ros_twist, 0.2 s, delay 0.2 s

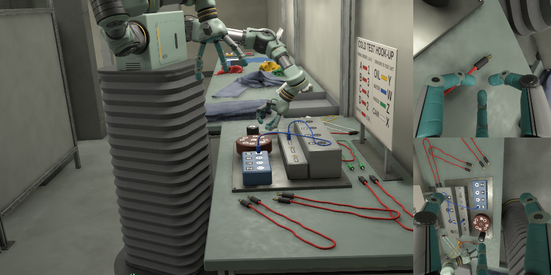R 475 -290 367, 25 -4 -97, -95 17 -26, 142, tips 0 -82 147, 71 41 147, -71 41 147. L 418 198 40, -57 -13 -81, -79 -19 59, 26, tips 0 21 133, 18 -11 132, -18 -10 133. Base. Camera 1059 -1486 561, -46 84 -29, 88 46 -8

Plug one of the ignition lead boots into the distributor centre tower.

right_twist: {linear: {x: 0.000, y: 0.000, z: 0.000}, angular: {x: 0.00, y: 0.00, z: 0.00}}
right_gripper: {position: 0.142}
right_thumb: {thumb_x: 0.000, thumb_y: 0.000, thumb_z: 0.000}
right_index: {index_x: 0.000, index_y: 0.000, index_z: 0.000}
right_middle: {middle_x: 0.000, middle_y: 0.000, middle_z: 0.000}
left_twist: {linear: {x: -0.066, y: -0.060, z: -0.046}, angular: {x: 0.00, y: 0.00, z: 0.00}}
left_gripper: {position: 0.026}
left_thumb: {thumb_x: 0.000, thumb_y: 0.000, thumb_z: 0.000}
left_index: {index_x: 0.000, index_y: 0.000, index_z: 0.000}
left_middle: {middle_x: 0.000, middle_y: 0.000, middle_z: 0.000}
cmd_vel: {linear: {x: 0.000, y: 0.000}, angular: {z: 0.00}}
